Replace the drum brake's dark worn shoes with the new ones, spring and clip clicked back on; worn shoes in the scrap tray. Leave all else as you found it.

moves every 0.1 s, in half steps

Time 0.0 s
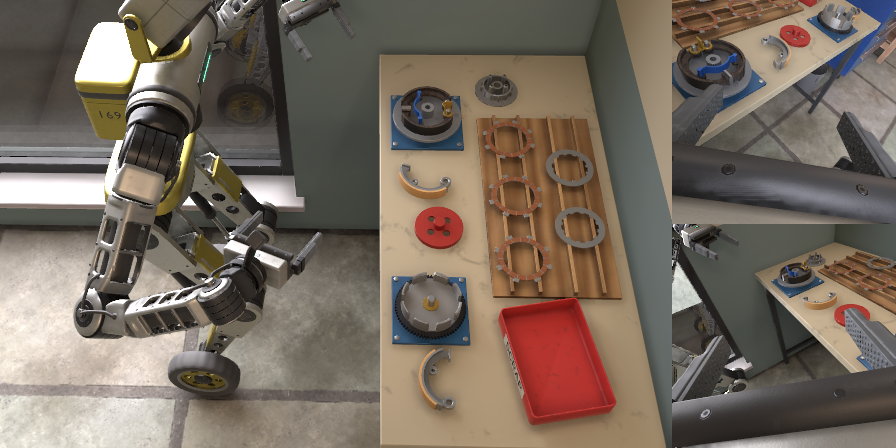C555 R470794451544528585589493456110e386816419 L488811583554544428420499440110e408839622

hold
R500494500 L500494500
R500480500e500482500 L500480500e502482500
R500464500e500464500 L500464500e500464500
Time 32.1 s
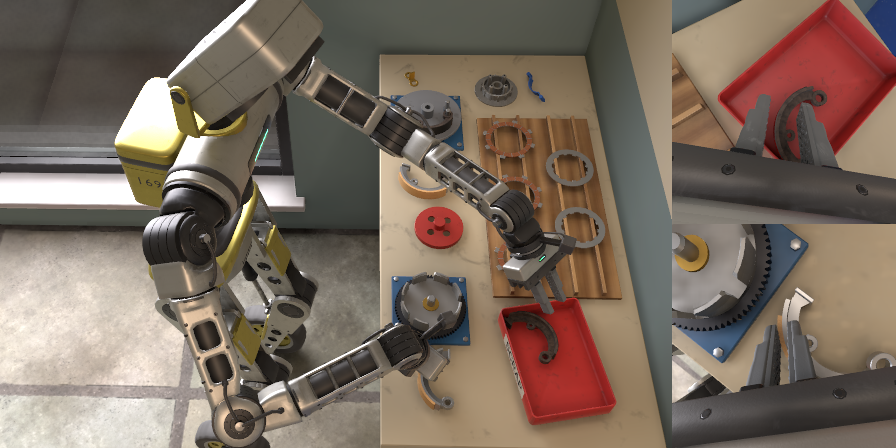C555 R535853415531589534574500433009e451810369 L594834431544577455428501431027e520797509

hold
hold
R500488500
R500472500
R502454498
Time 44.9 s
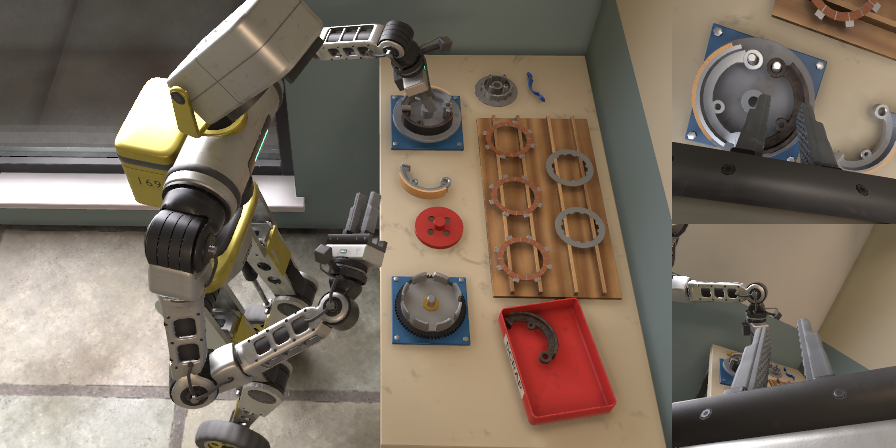C555 R506790466526467591567438459027e427831394 L544834559540592503506500400027e461811584

L499520459499498508500
L500514478499500504500
L500508490
hold
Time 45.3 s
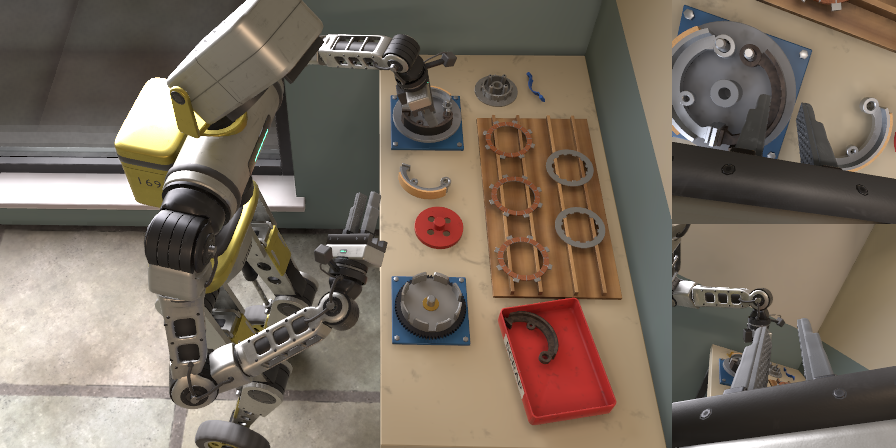C555 R506790466526467591567438459027e427831394 L544838553536593502506500400027e465812583

hold
hold
L502508500500500502500
L502520500
L502526500
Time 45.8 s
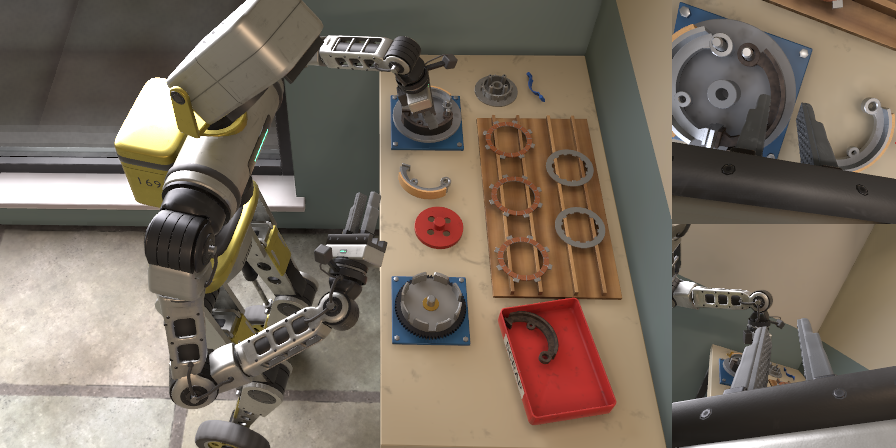C555 R506790466526467591567438459027e427831394 L544840553535594502506500400027e465812583

L500530502
L500526502
L500518500
hold
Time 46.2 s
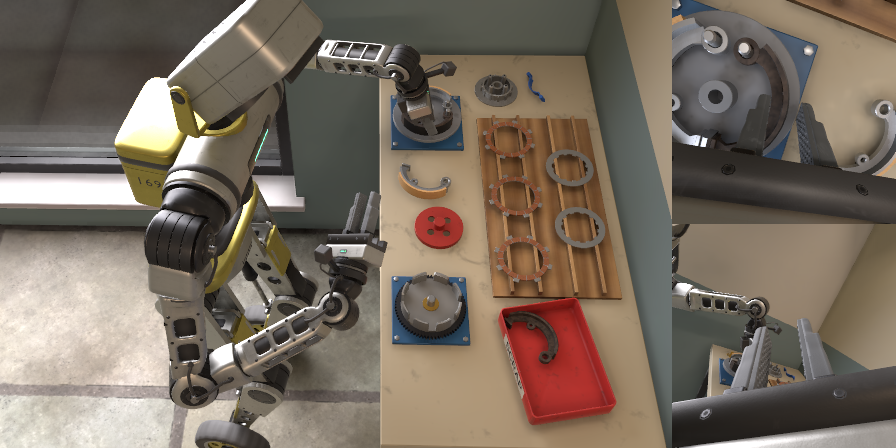C555 R506790466526467591567438459027e427831394 L544845553535594502506500400027e463813582

hold
L500500500
L500500500500500500473
hold
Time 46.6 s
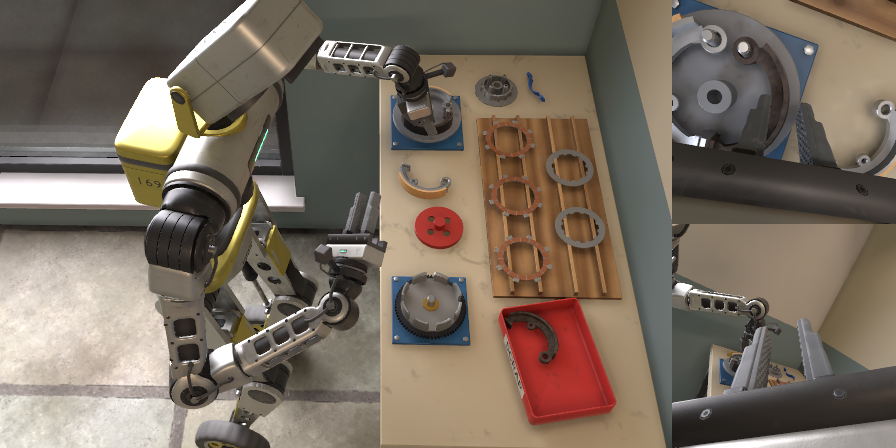C555 R506790466526467591567438459027e427831394 L544845553535594502506500400012e462813582

hold
hold
L500492500
L500480500
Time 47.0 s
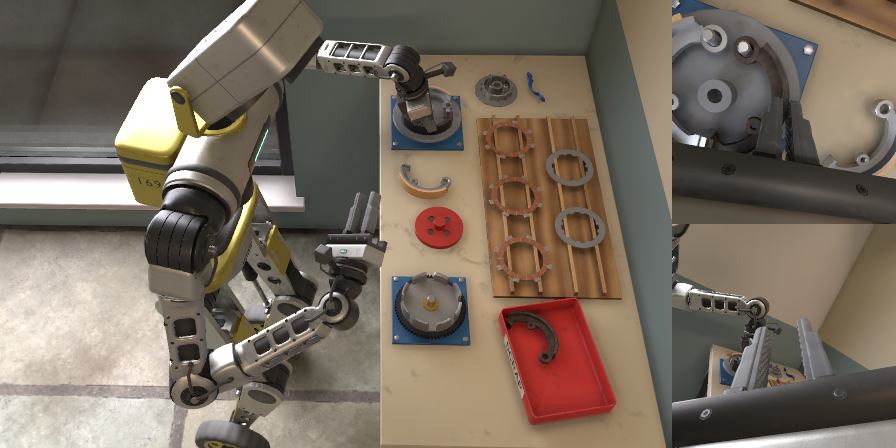C555 R506790466526467591567438459027e427831394 L544844553535594502506500400005e463813582

L502464500
L500448500
L500448500
L500462500
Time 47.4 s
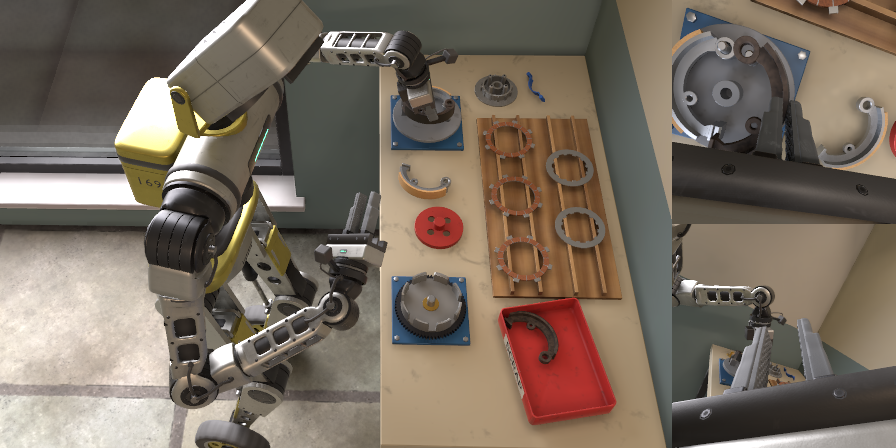C555 R506790466526467591567438459027e427831394 L544834553535593502506500400005e466811584

L500478500e510486512
Le505488509
hold
hold
hold
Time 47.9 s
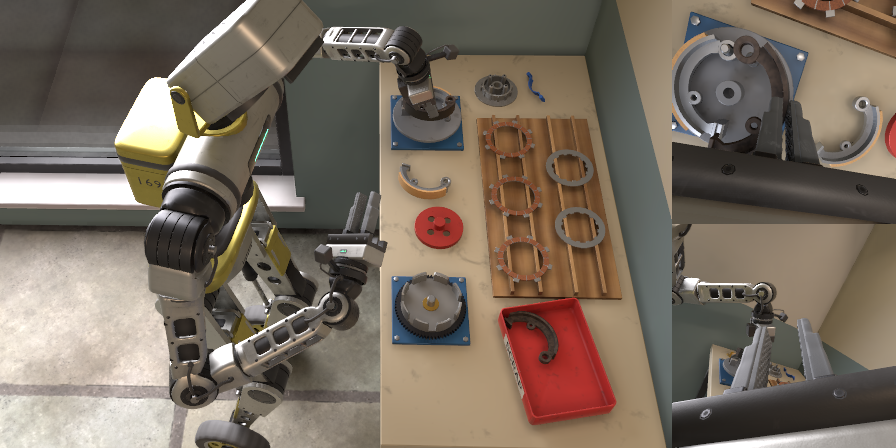C555 R506790466526467591567438459027e427831394 L544833553535594502506500400005e467809585

hold
hold
L500500500
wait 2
R511500498503498507500 L504494490496500499500
R523504498505498515500 L509486481488502498500
R537506496508496522500 L518474465479504494500
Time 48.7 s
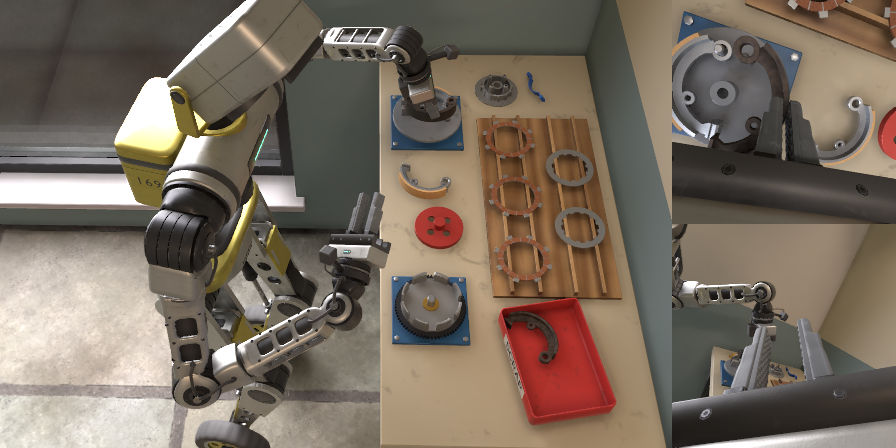C555 R508790465526467591570442458027e429831394 L545831551536593498506496400005e468809585

R545508496511494528500 L527464452471504493500
R554508495515494533500 L530460444467504492500
R558510496515494533500 L530464442465506492500
R560510494514494535500 L531470440465506492500
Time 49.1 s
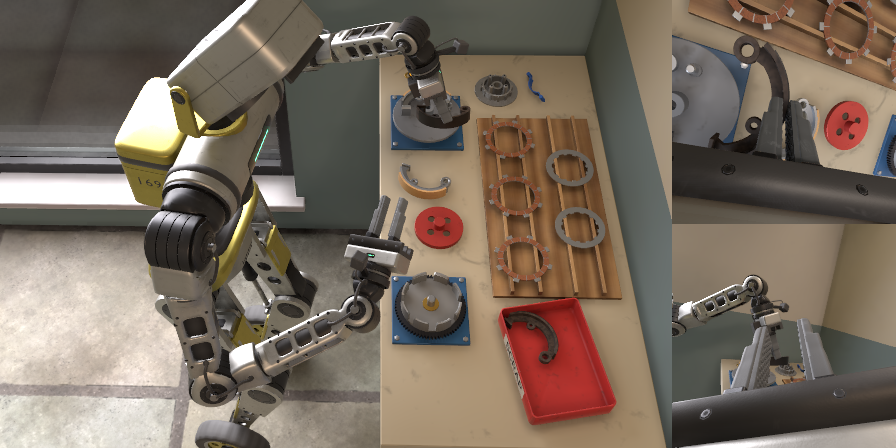C555 R519792465530464588583464457027e437831395 L551824540540588475501472404005e474813580

R560510494514494535500 L531474440465506492500
R560510494514494535500 L531478440465504492500
R560510496514494535500 L528482442463504491500
R560510494514494535500 L528486442463506491500
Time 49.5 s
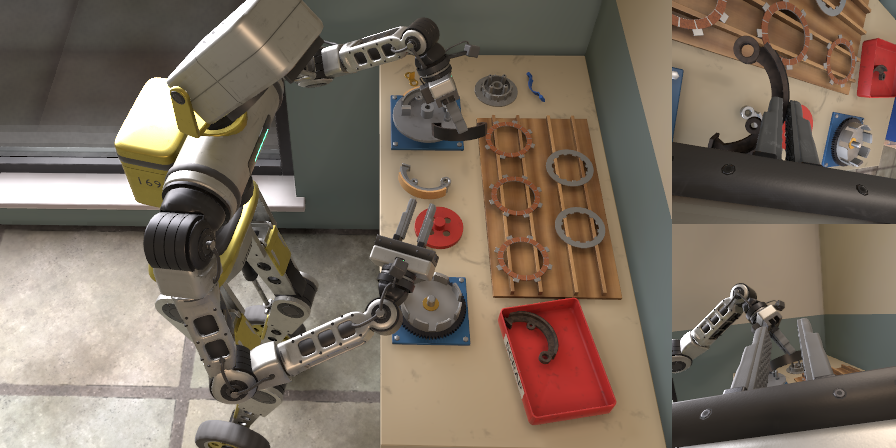C555 R532794463535463586591492460027e446830396 L558819527544576452496448415005e477818573

R558510494516494535500 L530486444465506492500e508530453
R558512496514494535500 L530486444465504492500e511530451
R560512496514494535500 L530486444465504492500
R560512494514494535500 L528486444465504492500
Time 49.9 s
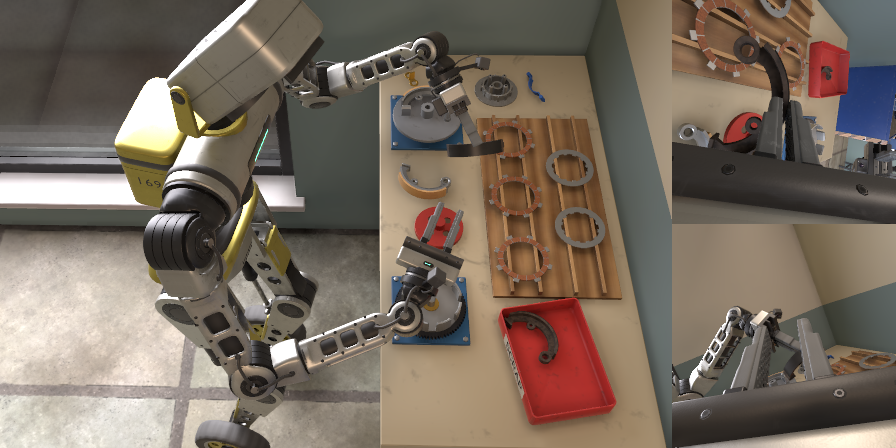C555 R545797462540464584591520465027e454828397 L564816514545558432489428432005e480824564

R558510494514494535500 L530484446465504492500
R558510494514494537500 L528486446465504492500
R560512496514494537500 L528484446465506492500
R560512496514494535500 L528484446465506492500
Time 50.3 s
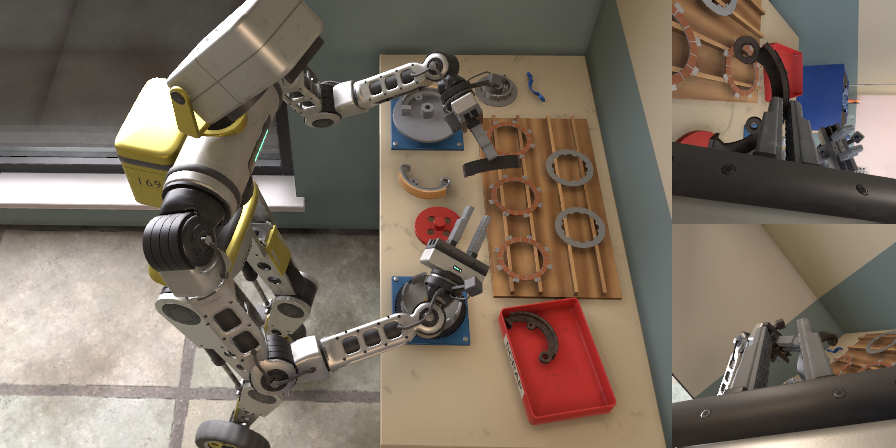C555 R558799461546466582584548473027e464824398 L570813503545535418482413453005e482828553

R558512494514494535500 L529484448465504492500
R558512496514494535500 L527484448465504492500
R560512496514494535500 L527484448465504492500e513508435
R560512496514494535500 L527484448465504492500
